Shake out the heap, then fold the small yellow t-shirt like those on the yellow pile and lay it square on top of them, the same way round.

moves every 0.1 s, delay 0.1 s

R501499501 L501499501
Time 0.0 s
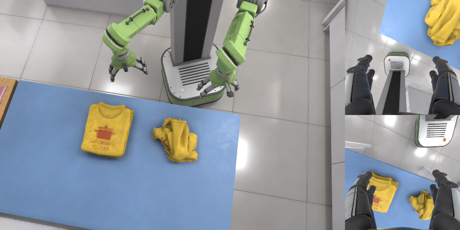C572 R453749382500600500597500523126t518426647i518574647m482574647r482426647e492709445 L546740359500600500403500477126t518574647i518426647m482426647r482574647e574693429

B503498497
B510492489
B519484478
B528476468
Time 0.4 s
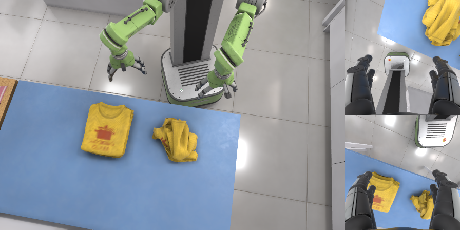C572 R449748381500600500598501520126t518426647i518574647m482574647r482426647e488709441 L541740356500600500402500480126t518574647i518426647m482426647r482574647e570693423

B536469460
B542463453
B546460448
B547458446
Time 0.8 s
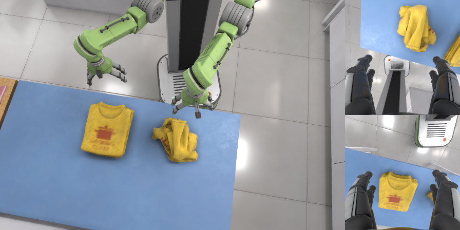C572 R423749373500600500600500506126t518426647i518574647m482574647r482426647e471709429 L511741335500600500400500494126t518574647i518426647m482426647r482574647e550693399

R500499503 B547458446
B544461448
B540465453
B535470460
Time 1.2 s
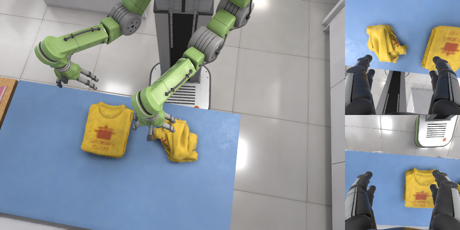C572 R394749370500600500600500490126t518426647i518574647m482574647r482426647e451709418 L474741319501600500400501510126t518574647i518426647m482426647r482574647e524693376

B528477469
B519484479
B509492490
hold
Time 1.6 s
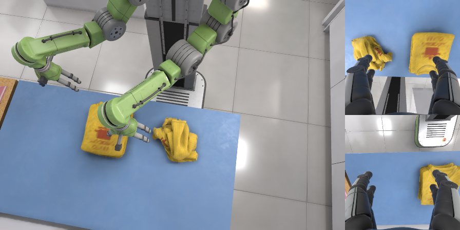C572 R381749370501600500599499483126t518426647i518574647m482574647r482426647e442708414 L457741313501600501401501517126t518574647i518426647m482426647r482574647e512693368

hold
hold
hold
hold
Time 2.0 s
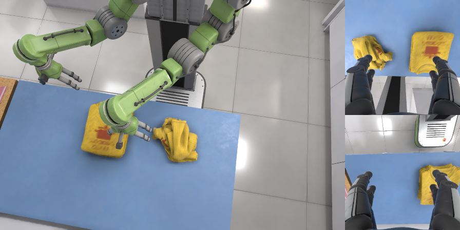C572 R383748371500600500599500483126t518426647i518574647m482574647r482426647e442709414 L459740314500600500401500517126t518574647i518426647m482426647r482574647e512693367

hold
L500500501
hold
hold
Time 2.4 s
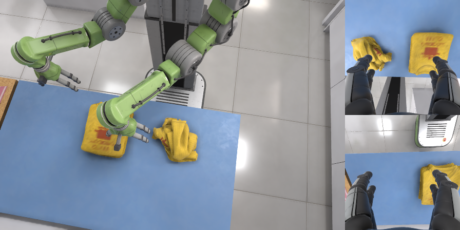C572 R381749370500600500599500483126t518426647i518574647m482574647r482426647e441709414 L458741313500600500401500517126t518574647i518426647m482426647r482574647e511693367

L515503506t500499500i500501500m500501500r500499500
L526509510t500493500i500507500m500507500r500493500
L530512511t500488500i500512500m500512500r500488500
L530511511t500489500i500511500m500511500r500489500
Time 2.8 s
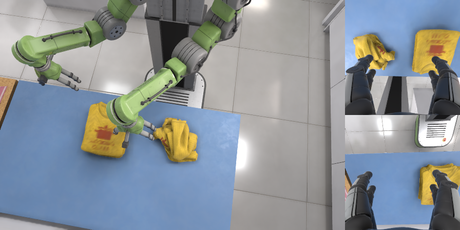C572 R382749370500600500599500483126t518426647i518574647m482574647r482426647e441709414 L467744317500600500401500517118t518567647i518433647m482433647r482567647e518697372

L530511512t500491500i500511500m500511500r500489500
L530511512t500494500i500511500m500511500r500489500
L529511512t500495500i500511500m500511500r500489500
L530511512t500495500i500511500m500511500r500489500
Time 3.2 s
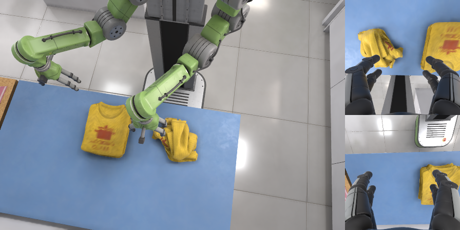C572 R382749370500600500599500483126t518426647i518574647m482574647r482426647e441709414 L480749321500600500401500517095t518557647i518446647m482446647r482554647e528702380

L530512511t500494500i500504500m500504500r500496500
L530512511t500492500i500504500m500504500r500496500
L530512512t500492500i500504500m500504500r500496500
L530511512500501500500t500501500i500506500m500506500r500494500
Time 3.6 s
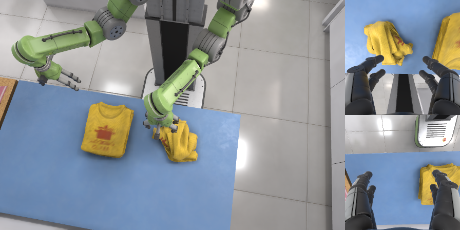C572 R382749370500600500599500483126t518426647i518574647m482574647r482426647e441709414 L493754326500600500401500517080t518549647i518453647m482453647r482547647e536705388

L530511511t500493500i500519498m500519498r500481498
L528512511t500499500i500501500m500501500r500499500
L520516509t500494500i500504500m500504500r500496500
L512520505t500500499i500491501m500491501r500509501
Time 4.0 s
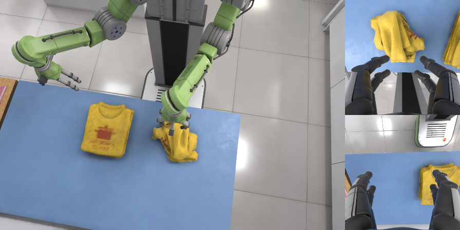C572 R382748371500600500599500483126t518426647i518574647m482574647r482426647e441709413 L504760330499600500402499518069t518545647i518461647m482461647r482539647e542708396

L508522504i500494500m500494500r500506500
L508523504t500501500
L508523504
L507520504
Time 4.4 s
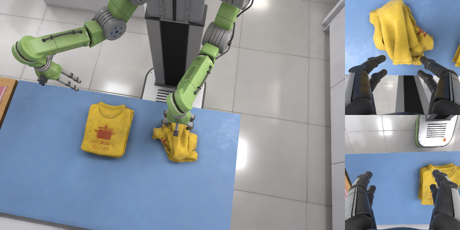C572 R382749370500600500599500483126t518426647i518574647m482574647r482426647e441709414 L507770332500600501402500518074t518545647i518455647m482455647r482545647e544712399

L505511503
L502503502
hold
hold
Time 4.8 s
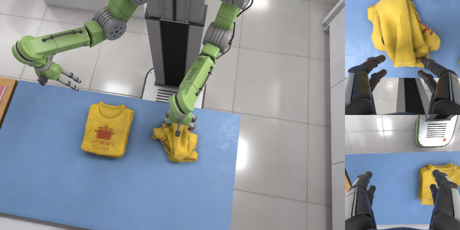C572 R382748370500600500599500483126t518426647i518574647m482574647r482426647e441709414 L508773332500600500402500517074t518545647i518455647m482455647r482545647e544713400

L501506500
L501512500
L500514501
L500514501
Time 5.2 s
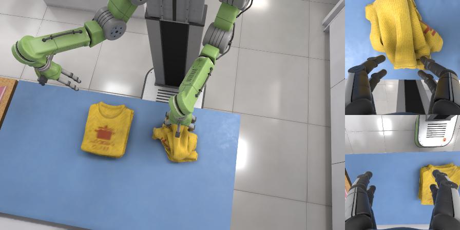C572 R382749370500600500599500483126t518426647i518574647m482574647r482426647e441709414 L508777332500600500402500517074t518545647i518455647m482455647r482545647e544714400

L500514501
L500513501
L500513501
L501514501
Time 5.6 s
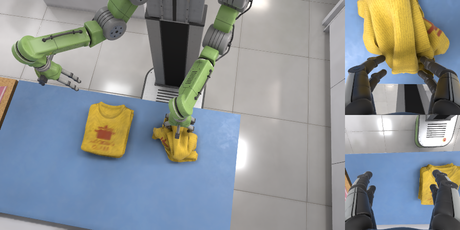C572 R382749370500600500599500483126t518426647i518574647m482574647r482426647e441709414 L508783332500600500402500518074t518545647i518455647m482455647r482545647e544716400

L501514501
L500512500
L500508501
hold
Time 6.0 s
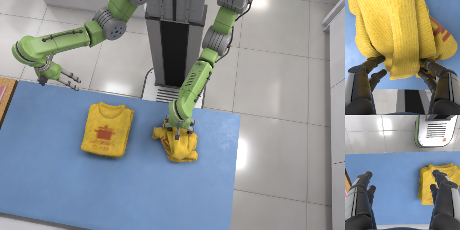C572 R382749370500600500599500483126t518426647i518574647m482574647r482426647e441709414 L508789332500600500402500517074t518545647i518455647m482455647r482545647e544718399

L501500501
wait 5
L501499501
hold
L501500501
hold
Lt500495500i500505500m500505500r500495500
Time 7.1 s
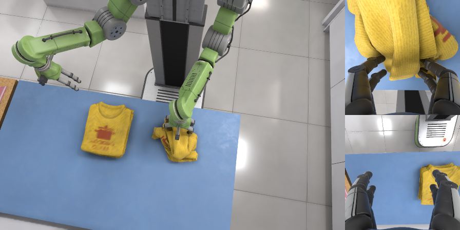C572 R382749370500600500599500483126t518426647i518574647m482574647r482426647e441709414 L508789332500600500402500517074t518545647i518455647m482455647r482545647e544718400

hold
Li500505500m500505500r500495500
Lt500495500i500505500m500505500r500495500
Lt500495500i500505500m500505500r500495500
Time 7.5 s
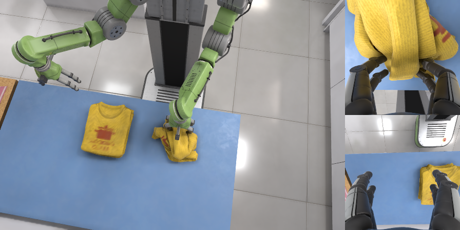C572 R382749370500600500599500483126t518426647i518574647m482574647r482426647e441709414 L508789332500600500402500517064t518540647i518460647m482460647r482540647e544718400

Lt500495500i500505500m500505500r500495500
Lt500495500i500505500m500505500r500495500
Lt500495500i500505500m500505500r500495500
Lt500495500i500505500m500505500r500495500
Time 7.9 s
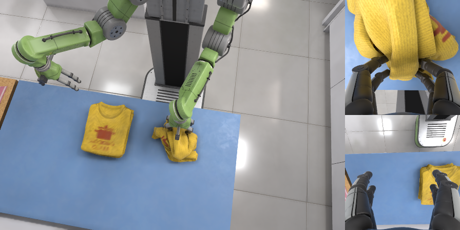C572 R382749370500600500599500483126t518426647i518574647m482574647r482426647e441709414 L508789332500600500402500518053t518534647i518465647m482466647r482534647e544718400

Lt500494500i500505500m500505500r500495500
Lt500494500i500505500m500505500r500495500
Lt500494500i500505500m500505500r500495500
Lt500494500i500505500m500505500r500495500
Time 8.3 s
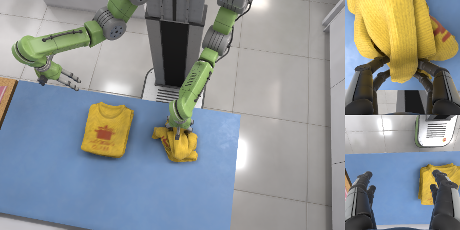C572 R382749370500600500599500483126t518426647i518574647m482574647r482426647e441709414 L508789332500600500402500518041t518527647i518470647m482471647r482529647e544718400

Lt500494500i500505500m500505500r500495500
Lt500494500i500505500m500505500r500495500
Lt500494500i500506500m500505500r500495500
Lt500494500i500506500m500505500r500495500
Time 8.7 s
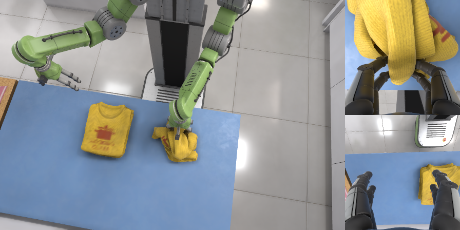C572 R382749370500600500599500483126t518426647i518574647m482574647r482426647e441709414 L508789332500600500402500517029t518521647i518475647m482477647r482523647e544718400

Lt500494500i500506500m500505500r500494500
Lt500493500i500506500m500506500r500494500
Lt500493500i500506500m500506500r500494500
Lt500493500i500506500m500506500r500494500
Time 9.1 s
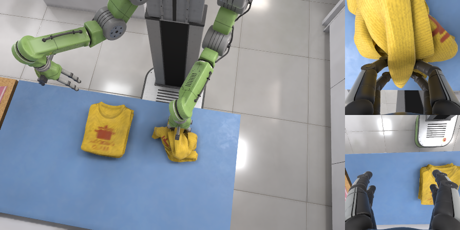C572 R382749370500600500599500483126t518426647i518574647m482574647r482426647e441709414 L508789332500600500402500518017t518514648i518481647m482483647r482517647e544718400

Lt500493499i500507500m500506500r500494500
Lt500492499i500507499m500506500r500494500
Lt500492499i500508499m500506500r500494500
Lt500492499i500508499m500507499r500493499
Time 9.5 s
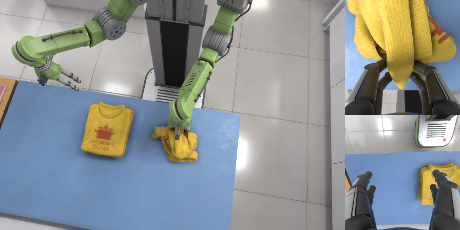C572 R382749370500600500599500483126t518426647i518574647m482574647r482426647e441709414 L508789332500600500402500518008t518509648i518484648m482487648r482512648e544718400

Lt500498499i500504499m500508499r500492499
Lt500498498m500509499r500492499
Lt500491496i500511496m500509496r500491496
Lt500481491i500524489m500522488r500478488
Lt500474486i500535481m500533479r500467479
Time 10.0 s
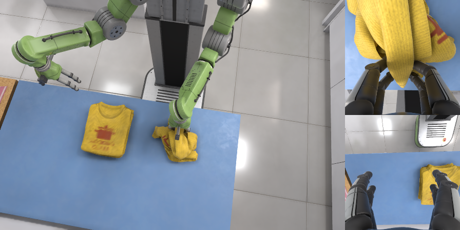C572 R382749370500600500599500483126t518426647i518574647m482574647r482426647e441709414 L508789332500600500402500518006t518507648i518485648m482489648r482511648e544718400

Lt500472484i500538478m500536477r500464477
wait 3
R507496490498497500500 L500486499498500500500
R512493478496494499500e501492498 L500473497497500500500e501498502
R515491474495492499500 L500469496496500500500
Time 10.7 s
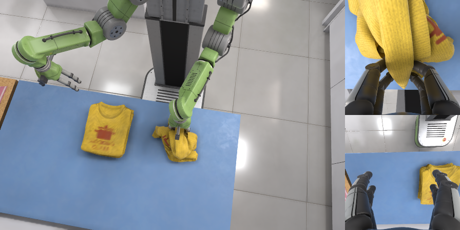C572 R383748367500600498599499486126t518426647i518574647m482574647r482426647e441707413 L508785332500600498402500518004t518506647i518486647m482490647r482510647e545717401

R515491475495492499500 L500470497496500501500
R515492475495493499500 L500469497497500501500
R514492475495493499500 L500468497497500500500
R514491475495493499500 L499469497496500500500
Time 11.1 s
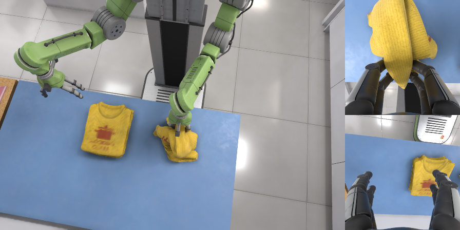C572 R390744355502600492600498498126t518426647i518574647m482574647r482426647e441705411 L508771330499600493402500518004t518506647i518486647m482490647r482510647e545714402

R514491475495492499500 L499469496496500501500
R514492475495492499500 L499469497497499501500
R514492475495493499500 L499469497497500500500
R515492475495493499500 L500469497496500500500
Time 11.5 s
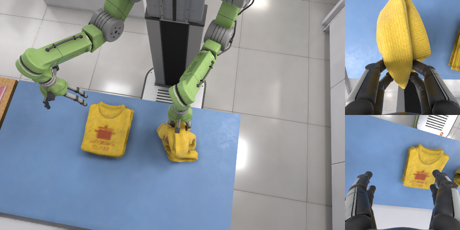C572 R395741343505599485599497510126t518426647i518574647m482574647r482426647e439704407 L507758328498599487401500517004t518506647i518486647m482490647r482510647e545711402

R515492477495493499500 L500468496496500500500
R516493485494492498500 L501466496493500501500
R517494493494491497500 L501463495490500502500
R518495497494491496500 L501462495489500502500
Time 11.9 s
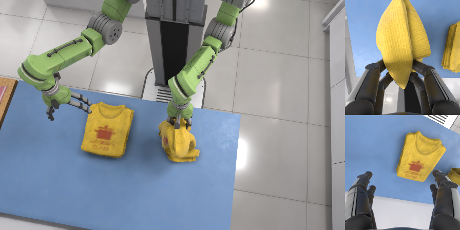C572 R402738334509597479598496522126t518426647i518574647m482574647r482426647e439704406 L507743325496597478402500518004t518506647i518486648m482490647r482510647e546707403

R519495497494491496500 L502462494489500502500
R519496497494491496500 L502463494489500502500
R518496496494491496500 L501463494489500501500
R518496496494491496500 L501462494489500501500
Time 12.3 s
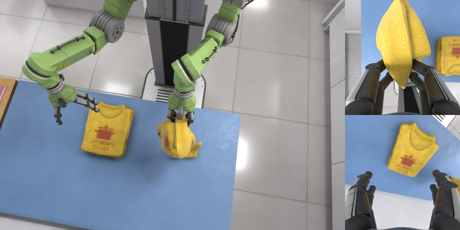C572 R410736332518594472593493535126t518426647i518574647m482574647r482426647e441705408 L507727322493592462402500518004t518506647i518486648m482490647r482510647e546705404

R518496496494491497500 L501462494489500502500e498500498
R518496496494491497500 L501463494488500502500
R518496497495491496500 L502463494488499502500
R518496497495491496500 L502462495489500502500
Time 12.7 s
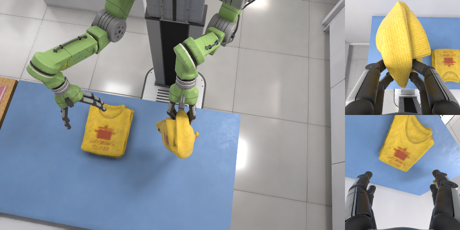C572 R418734330526591467587492549126t518426647i518574647m482574647r482426647e442706410 L507710318491584447402500518004t518506647i518486648m482490647r482510647e546705403

R518497496494491496500 L501463494489500502500
R518496496494491496500 L501463494488500502500
R518496496494491496500 L501462494488500502500
R518496496494491496500 L501462494489500501500
